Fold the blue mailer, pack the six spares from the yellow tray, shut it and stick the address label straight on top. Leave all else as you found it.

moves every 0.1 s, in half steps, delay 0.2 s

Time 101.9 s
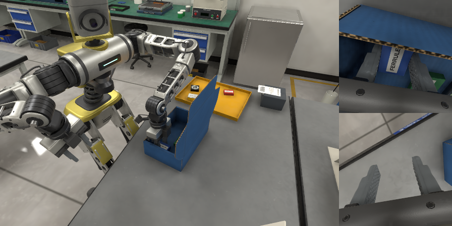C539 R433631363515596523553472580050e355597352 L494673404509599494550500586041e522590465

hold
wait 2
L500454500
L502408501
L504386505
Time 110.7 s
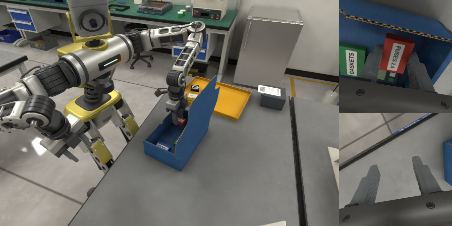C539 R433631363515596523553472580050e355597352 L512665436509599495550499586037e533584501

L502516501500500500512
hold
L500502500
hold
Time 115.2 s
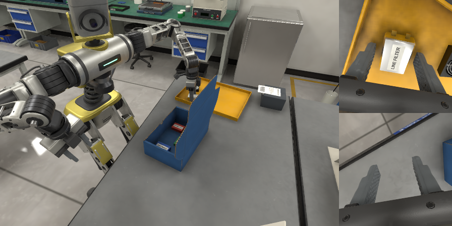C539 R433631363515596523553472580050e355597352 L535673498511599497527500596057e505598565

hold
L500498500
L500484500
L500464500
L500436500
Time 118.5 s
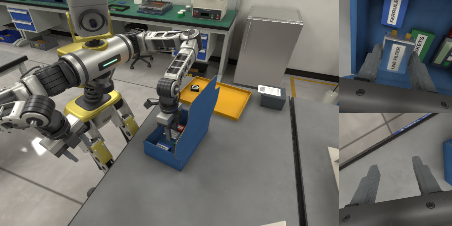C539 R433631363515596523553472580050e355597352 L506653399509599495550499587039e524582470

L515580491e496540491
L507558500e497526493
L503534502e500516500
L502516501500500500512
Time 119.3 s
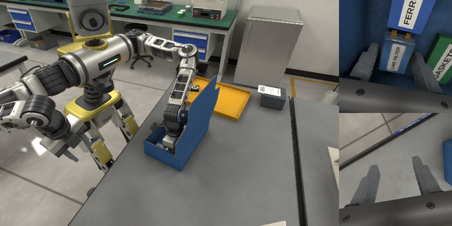C539 R433631363515596524553472580050e355597352 L510674394509599495550500587051e522595463

hold
L502452501
L496408502
L470402517
L447422535e505442522
L445434553
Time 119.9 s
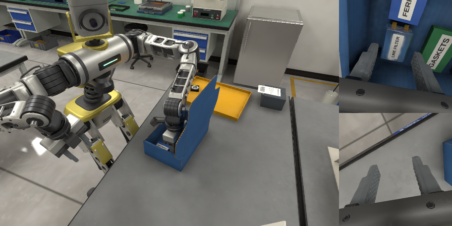C539 R433631363515596524553472580050e355597352 L510664394509599495550500587051e522590465

L463440566
L498462582
L531482593500498500500
L548496596502496501500e530492602
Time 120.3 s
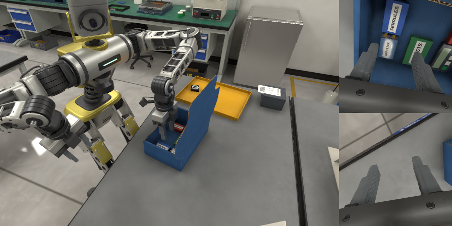C539 R433631363515596524553472580050e355597352 L500649405510599494550500586051e525579472

L552498594502496501500e524496605
L552498594e517500608
L554498595500498500540e509504610
L554498595500496500540e500504613
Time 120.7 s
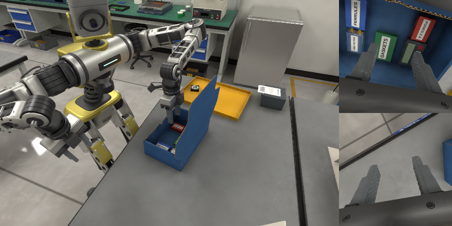C539 R433631363516596524553472580050e355597352 L509646424510599494549500587051e531577493

L552498594502496501530
L552498594
L549498595503498499500
L544498599501494498500
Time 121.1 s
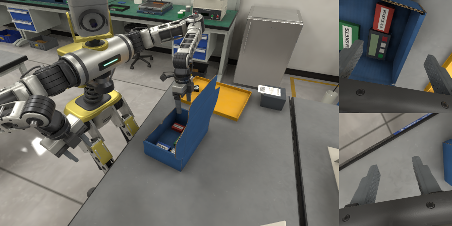C539 R433631363515596524553472580050e355597352 L520646445510599494547501588095e531578517

L536498601500490500500
L528500605502486501500
L521502605503482499500
L514504606501480498500
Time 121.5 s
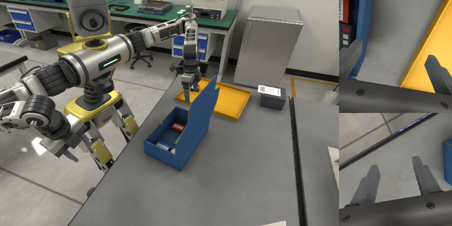C539 R433631363516596524553472580050e355597352 L529645465510599494543501590095e525584540

L511508606500480500500
L511514606502482501500
L509520605502482501500
L510526603503484499500e411552555
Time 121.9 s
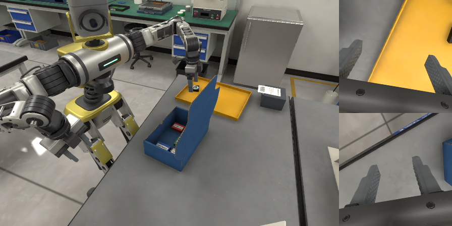C539 R433631363516596524553472580050e355597352 L533646488511599496531501595095e510593560

L509532602501484498500e411548543
L510536601500484500500e416540532
L509534595502484501500e426530524
L505520560
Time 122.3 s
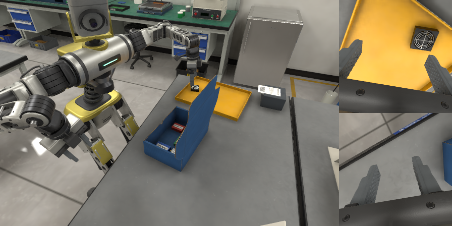C539 R433631363515596524553472580050e355597352 L535651510511599497519501598095e491603572

hold
L502500501
hold
L500500500
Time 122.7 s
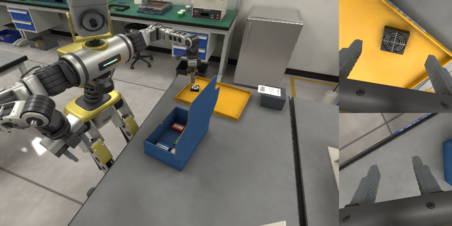C539 R433631363515596524553472580050e355597352 L536656523511599498512500599095e480608576

hold
L506516499500500500475
L517548496
L522568495
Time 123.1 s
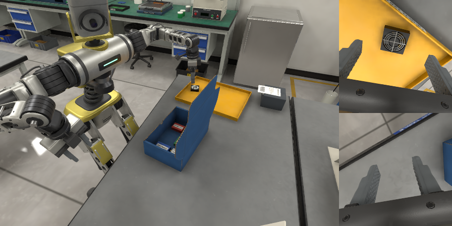C539 R433631363515596523553472580050e355597352 L537656523511599499512500599093e481608576

L517568496
L506552499e509500496
L500536500
L500520500
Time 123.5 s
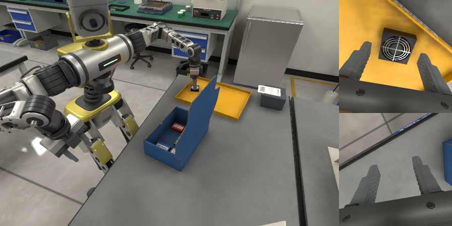C539 R433631363515596523553472580050e355597352 L540669523510599499512500599070e485605575

hold
hold
L500498500500500500468
hold
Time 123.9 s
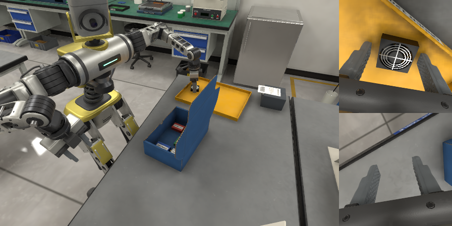C539 R433631363515596524553472580050e355597352 L540673523511599499512500599070e485605575

hold
hold
L500498500
L500484500
L500466500
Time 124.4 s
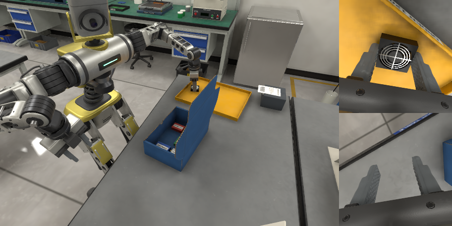C539 R433631363515596524553472580050e355597352 L540673523510599499512500599049e485605575

L500436500
L500418500e494508501
L500442500
L500478500
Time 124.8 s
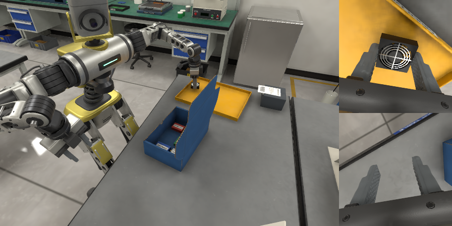C539 R433631363515596524553472580050e355597352 L540666523511599499512500599049e484605575

L500498500500500500500
hold
L500498493
L495480459500508500500
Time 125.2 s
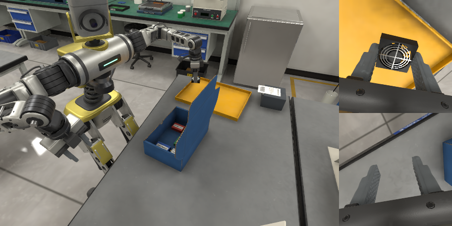C539 R433631363515596523553472580050e355597352 L540658523511599499512500599049e484606575

L489462420500514500500
L486454402500518500500
L485456401500518500500
L484460398500518500500
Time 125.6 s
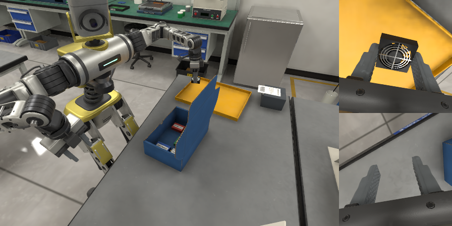C539 R433631363515596523553472580050e355597352 L539654514511599498517500599049e490604573

L483468395500518500500
L483478392499520502500
L483488392499520502500e575446422
L481494391498520499500e568446415
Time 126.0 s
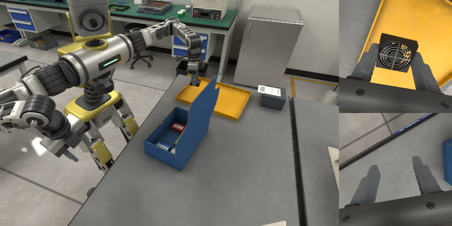C539 R433631363515596523553472580050e355597352 L535645492511599498530499595049e508594562

L476498392498518499500
L467502394497514501500
L461504397499510502500
L451506401500506500500
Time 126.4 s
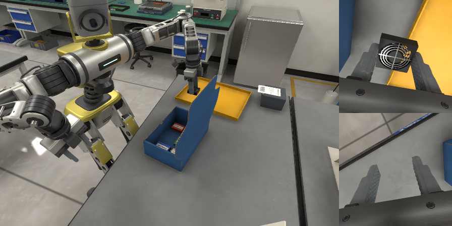C539 R433631363515596523553472580050e355597352 L531644469510599496544499590049e523584543

L445506404498504499500e526474391
L443506407e517478390
L442506409497502501500e508484387
L440508408499504502500
